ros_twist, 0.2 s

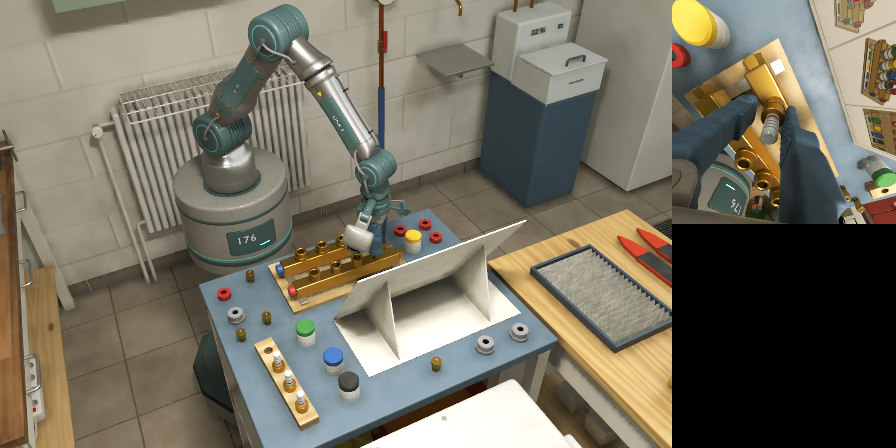R 486 239 951, 0 -1 -100, 71 -70 1, 34. Base. Camera 1512 -313 1973, -72 31 -63, 43 90 -5

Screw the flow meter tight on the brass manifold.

twist: {linear: {x: 0.011, y: 0.005, z: -0.002}, angular: {x: 0.00, y: -0.01, z: 0.69}}
gripper: {position: 0.041}
cmd_vel: {linear: {x: 0.000, y: 0.000}, angular: {z: 0.00}}
